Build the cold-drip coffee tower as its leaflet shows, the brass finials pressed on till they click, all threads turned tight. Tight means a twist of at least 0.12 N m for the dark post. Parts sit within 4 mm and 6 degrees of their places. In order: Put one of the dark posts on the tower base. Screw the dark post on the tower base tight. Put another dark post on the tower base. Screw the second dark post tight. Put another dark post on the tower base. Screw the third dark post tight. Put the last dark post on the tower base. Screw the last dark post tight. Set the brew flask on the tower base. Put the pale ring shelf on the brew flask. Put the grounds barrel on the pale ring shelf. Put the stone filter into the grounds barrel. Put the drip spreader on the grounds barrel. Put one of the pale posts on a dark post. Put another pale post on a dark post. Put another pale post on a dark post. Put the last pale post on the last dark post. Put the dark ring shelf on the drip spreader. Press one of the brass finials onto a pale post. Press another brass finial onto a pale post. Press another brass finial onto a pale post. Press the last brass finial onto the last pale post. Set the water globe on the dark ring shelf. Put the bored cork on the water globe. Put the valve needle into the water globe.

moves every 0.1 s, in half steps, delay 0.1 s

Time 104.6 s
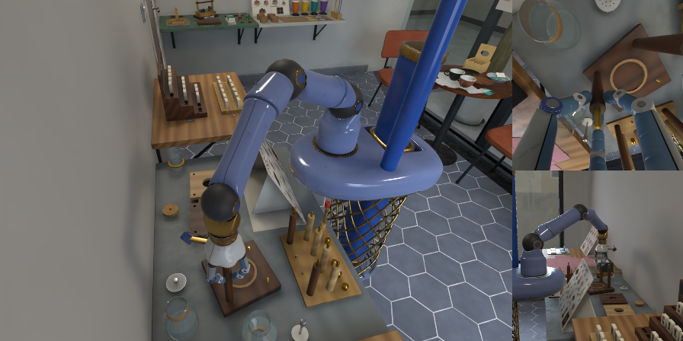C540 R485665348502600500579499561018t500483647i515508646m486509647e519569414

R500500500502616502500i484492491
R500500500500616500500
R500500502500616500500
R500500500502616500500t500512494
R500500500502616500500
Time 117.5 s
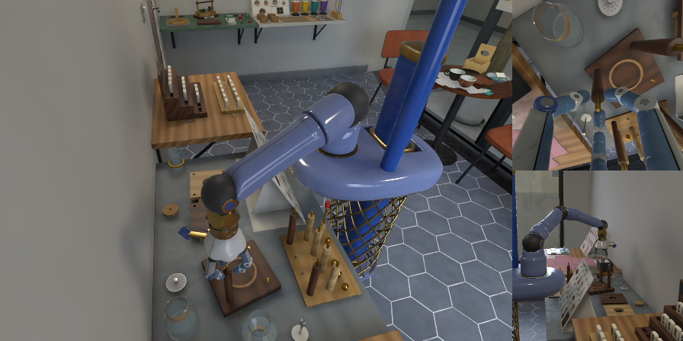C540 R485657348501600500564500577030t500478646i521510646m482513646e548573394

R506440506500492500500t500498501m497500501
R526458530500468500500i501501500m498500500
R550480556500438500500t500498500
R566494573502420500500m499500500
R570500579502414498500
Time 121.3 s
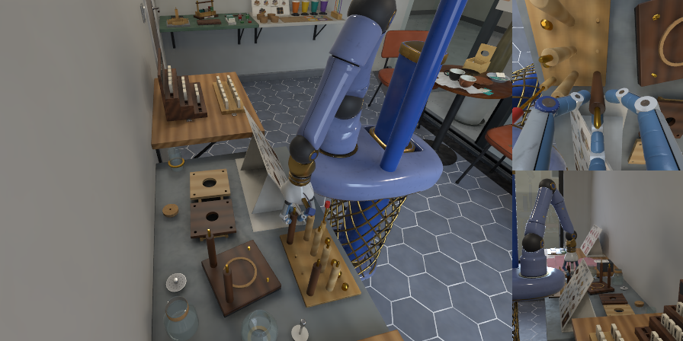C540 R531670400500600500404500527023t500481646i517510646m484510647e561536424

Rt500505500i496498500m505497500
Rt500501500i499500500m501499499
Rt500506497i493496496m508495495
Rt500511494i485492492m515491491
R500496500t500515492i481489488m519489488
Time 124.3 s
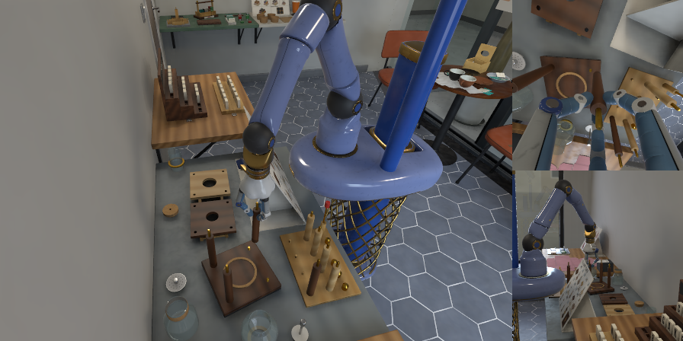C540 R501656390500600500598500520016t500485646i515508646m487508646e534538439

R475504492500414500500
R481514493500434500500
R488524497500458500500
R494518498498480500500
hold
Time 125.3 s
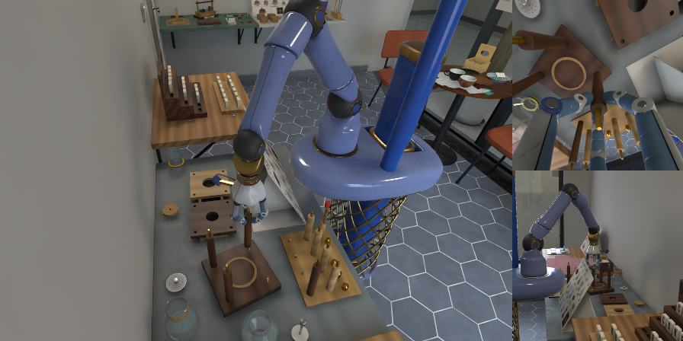C540 R497660389500600500575500566016t500485646i515508646m487508646e527542439

hold
R502502500
R502506500502500498500
R502508500
R502508500502500496500
R500508502
R500510500
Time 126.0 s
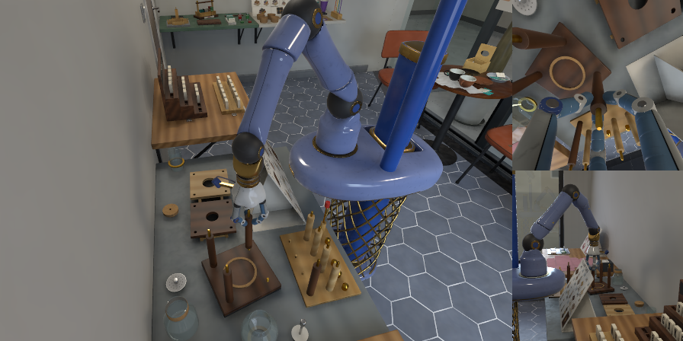C540 R497662389502600501575497566016t500485646i515508646m487508646e526543439

R500512500
R500512500
R500510500
R500510500
R500508500i483489490m518490490
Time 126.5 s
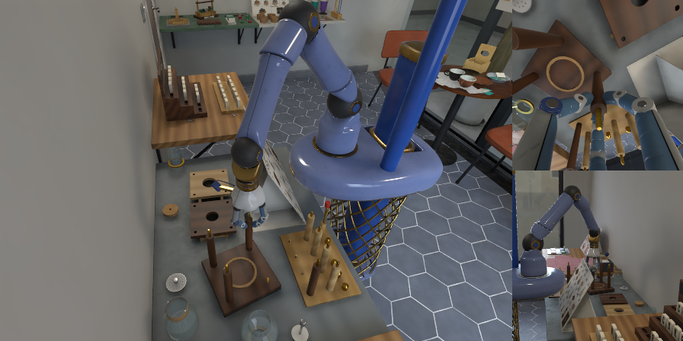C540 R497665389502600501575497566016t500485646i515509646m487508646e524545437

R500498500
hold
R500500500
hold
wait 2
R500500500500510500500
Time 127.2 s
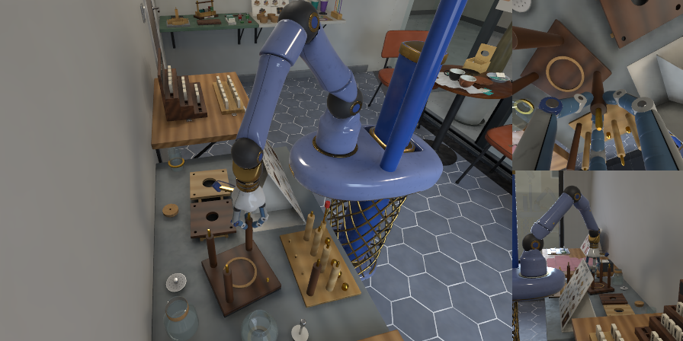C540 R497665389502600501575497566016t500484645i515508646m487508646e524545438

R498500502500548502500t500512494i484490490m516491490
R498500502502586502500
R500502502502604502500
R498502502502608502500i484491491m515491492
R498500502502608502500t500511495m514491492
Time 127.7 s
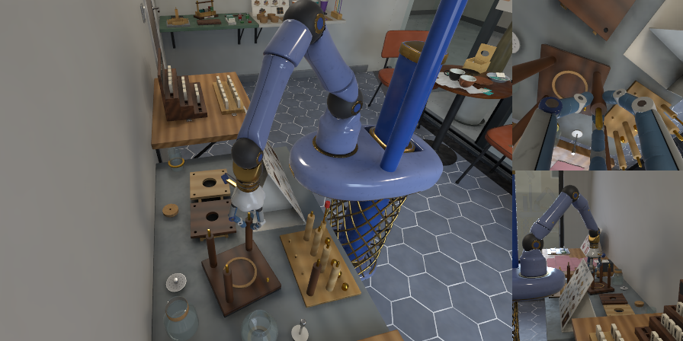C540 R497665389502600501600498509016t500484646i515508646m487508646e529543433

R500502502502608502500i484492491
R500502502502608502500
R500502502502608502500
R500502502502608502500
R500502502502608502500
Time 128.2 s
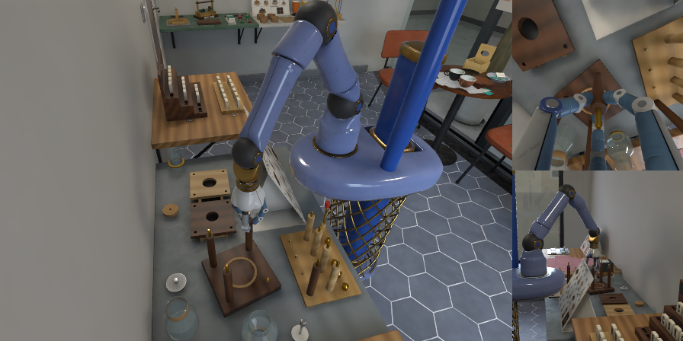C540 R497665389502600501561500421016t500484646i515508646m487508646e535543428

R500502502502608500500
R500502502502608500500
R500502500502608502500
R500502500502608502500
R500502500502608502500
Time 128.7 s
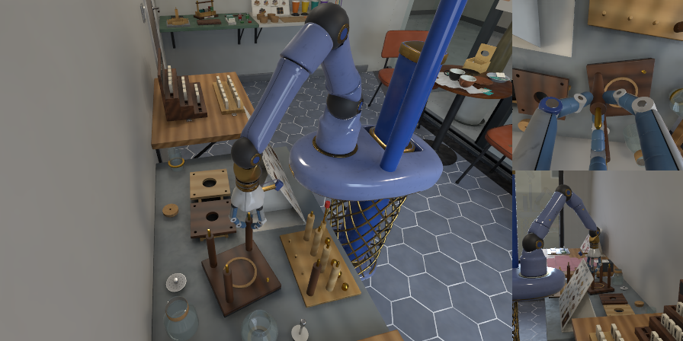C540 R497665389502600501466502406016t500484646i515508646m487508646e540544422

R500502500502608502500
R500502500502608502500
R500502500502608502500
R500500500502606502500
R500502500500606502500
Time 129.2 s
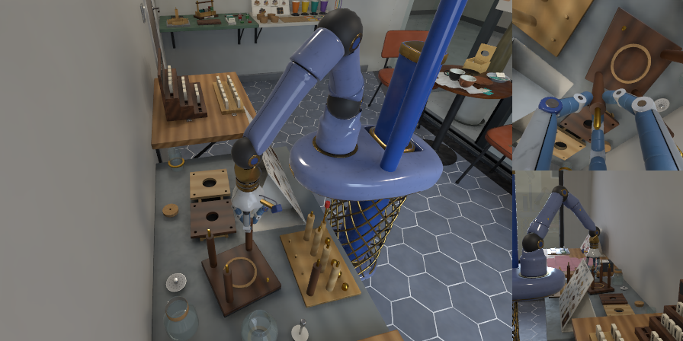C540 R497665389502600502403503477016t500484646i515507645m487508646e546545417

R498502500500608502500
R498502500502608502500
R498502500502608502500i484493492m513491492
R498502500502608504500
R498502500502608504500
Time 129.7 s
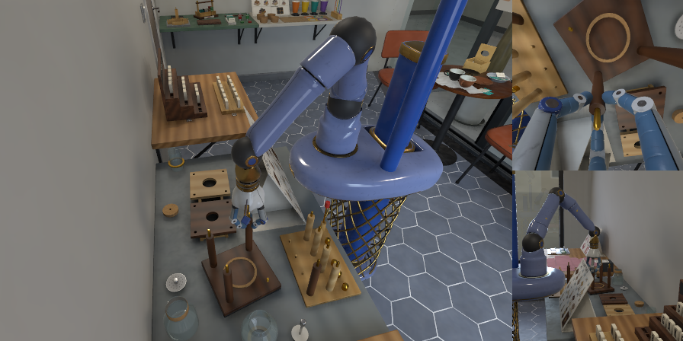C540 R497665389502600501428501570016t500483646i515507645m487507646e552548411

R498502500502608502500
R498502500502608502500
R498502500502608502500
R498502500502608502500
R498502500502608502500t500512494i486492492m515492492
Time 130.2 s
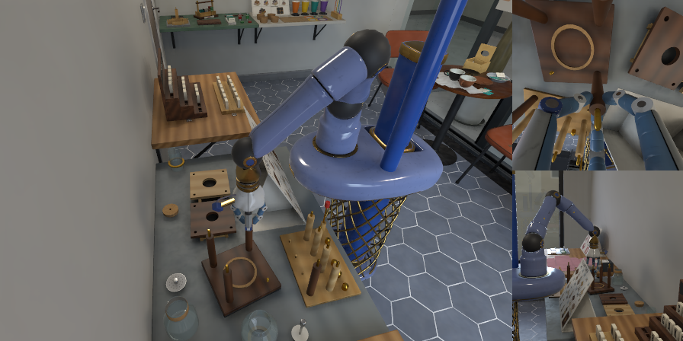C540 R497665389502600501520498598017t500484646i514508645m486507646e558553404

R498504500502608504500
R498502502502608504500
R498502502502608502500
R498502502502598502500
R498502502502560500500
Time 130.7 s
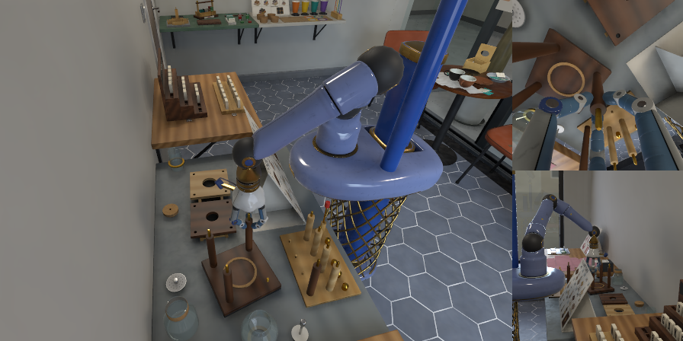C540 R497666389502600501593498537016t500484646i514509646m486508646e564559398

R498502502500522500500
hold
hold
R500502502500494500500t500508497i490493495m511494495
R500500502498490502500t500502499i497498499m503498499
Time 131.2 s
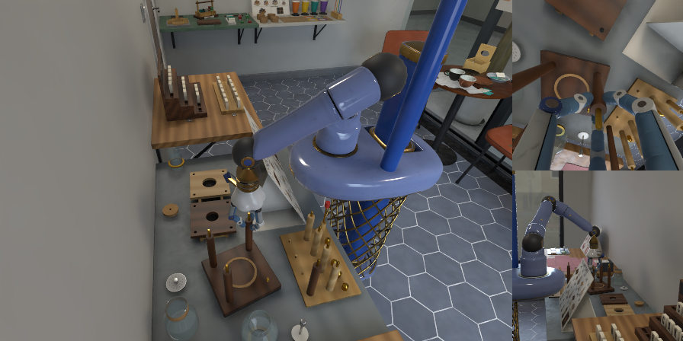C540 R497666389502600501598498520017t500485645i514509646m486508646e564560398

R500500502498488502500t500499500i501500500m499500500
R500500502498478500500t500499500i501501500m499501500
R500500502500442500500t500498500i502501500m499501500
R502498502500404500500t500498500i502501500m499502500e483478519
R502498502500384500500t500497499i503501499m498502499
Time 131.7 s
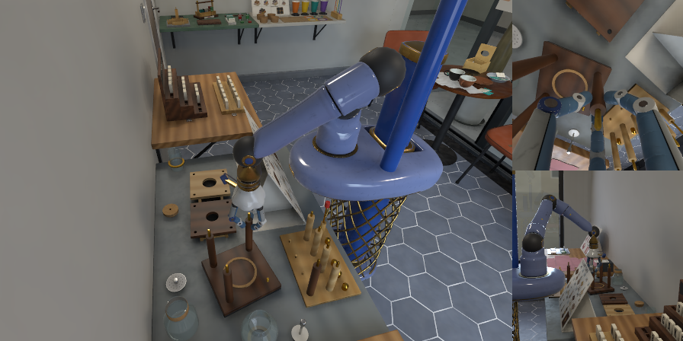C540 R497665389501600500586499550022t500482646i516510646m483509647e562556401

R500498500500380500500i501501499
R500498500500382500500i501500500
R500498500500382500500t500499500m498501500
R500500500500380500500t500499501i501500501
R498500500498382500500t500498501i501500501e474482526
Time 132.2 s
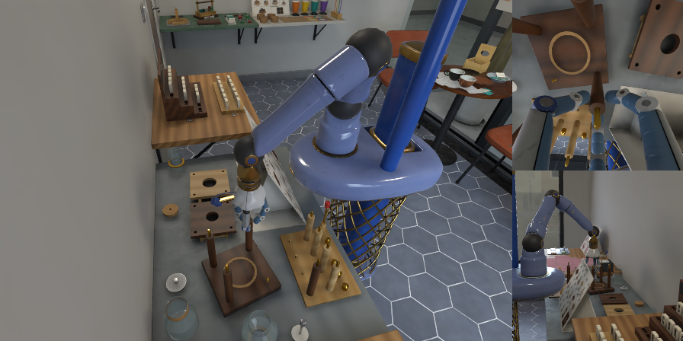C540 R497665389501600500495500600027t500479645i518511646m481511646e555549409

R500500500498382498500i501501501m499500501
R500500502500382500500
R500498500500382500500i501500500
R500498500500382500500
R500498500500382500500
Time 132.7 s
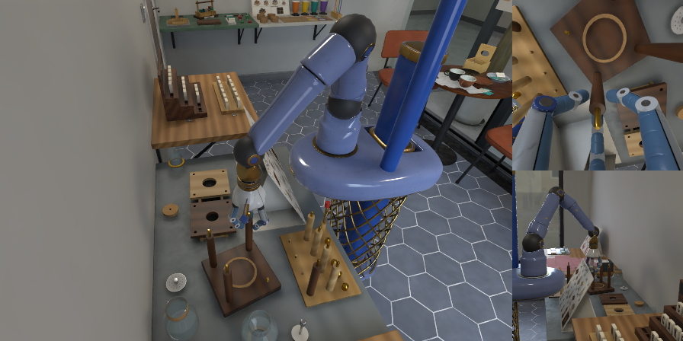C540 R497665389501600500409501541030t500477646i519511647m480511647e548545416

R500500502500382498500
R500500500500382498500
R498500500498382500500e476494522
R500500500498382500500
R502500500500382500500
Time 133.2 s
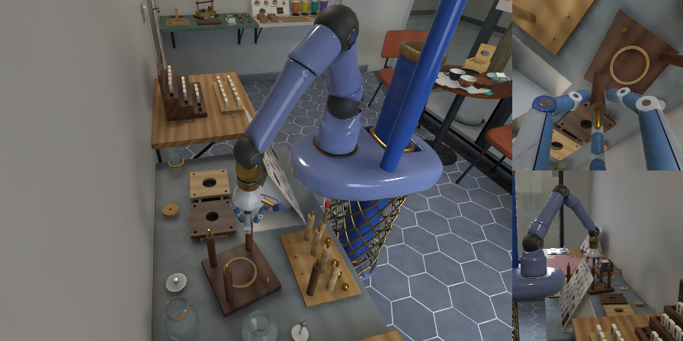C540 R497665389501600499422500437030t500477646i520511647m480511647e541543423

R500500500500382500500
R500498500500382500500
R500498500500382500500
R500500500500382500500
R500500500500382498500
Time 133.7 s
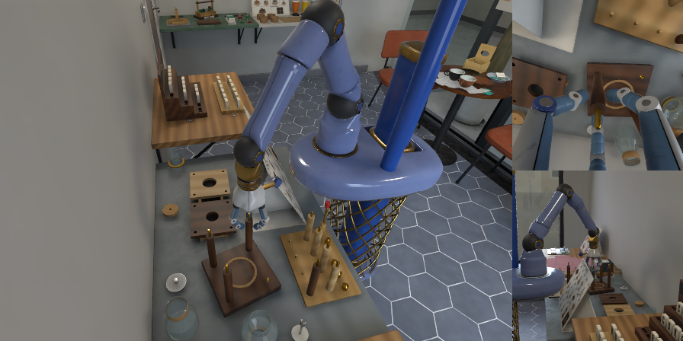C540 R497665389501600500521500402030t500477646i520511647m480511647e534542430

R500500500500382498500e478502522
R500500502498382500500
R502500502498382500500
R500500500498382500500
R500500500498382500500t500501501i499500500m502500500
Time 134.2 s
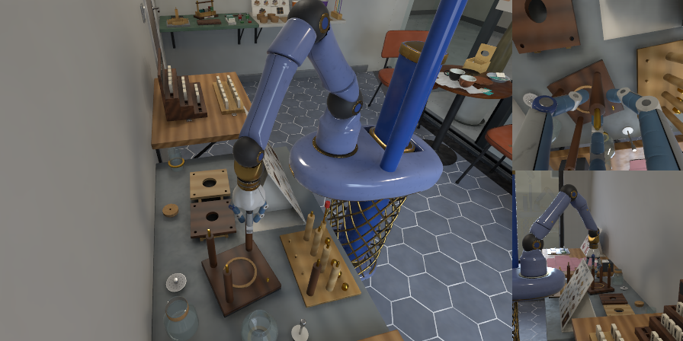C540 R498665389501600500597499474030t500477646i520511647m480511647e527543436

R500500500500382500500t500503499i495498498m505497498
R500500500500382500500t500501500i499500500m501500500
R500500500498382500500
R500500502498390500500e463516535
R500500500498430500500m499500500
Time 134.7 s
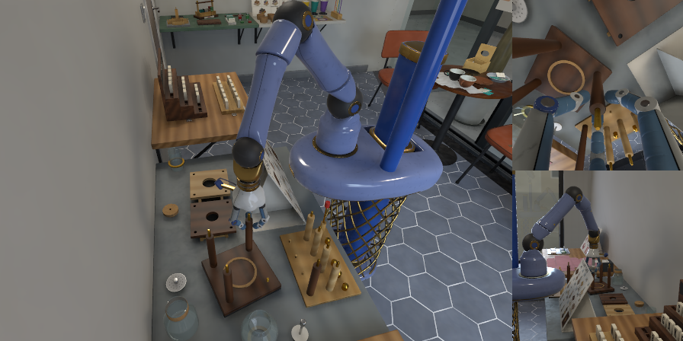C540 R497665389501600500568499574026t500479646i518511646m482511647e519547444

R498498500498474500500
hold
hold
R500500500502504500500t500502500i498499500m502499500e496504502
R502498500502506502500t500504500i496498500m504498500e494506502
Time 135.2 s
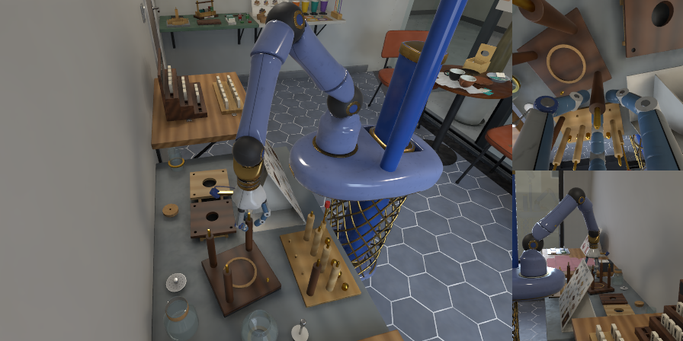C540 R497665389501600499551500586027t500479646i519511646m481510646e517547445

R502498500502506502500t500504500m504498500e494504504
R500500500500516500500t500504500i496497500m504498500e496502500
R500502500500554500500t500499500i496497500m504498500
R500500500500594500500t500501500i499499500m501499500
R500500500500614500500t500505497i493497496m507495496
